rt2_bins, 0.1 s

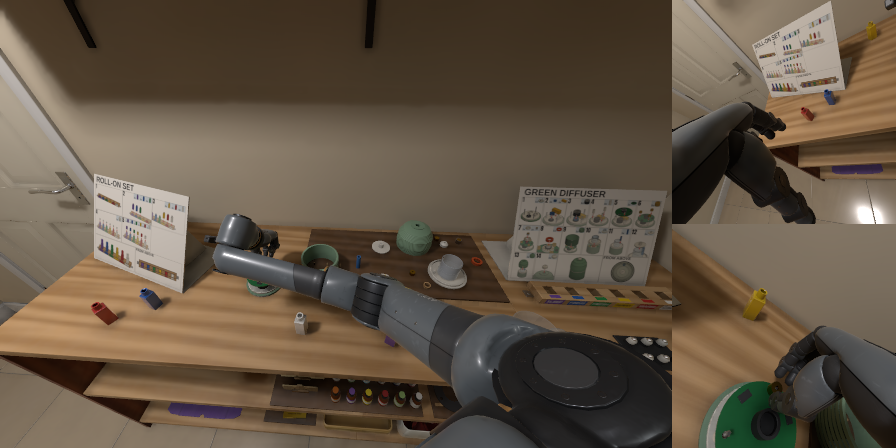R 689 -51 73, -1 0 -100, 82 -58 -1, 19, tips 17 29 124, 25 65 125, 6 64 125, -13 40 66. L 427 428 292, -1 1 -100, -100 0 1, 96, tips 17 13 122, 29 -106 123, 6 -107 125, -18 -107 121. Base. Head -25 38. Camera 128 -37 611, 71 -33 -62, -43 -90 0

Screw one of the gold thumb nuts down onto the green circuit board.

0 128 128 126 128 127 167 204 128 128 128 128 128 128 128 128 128 128 128 128 128 128 128 128 128 128 0 128 128 128 128 128 128 128 128 128 128 128 128 128 128 128 128 128
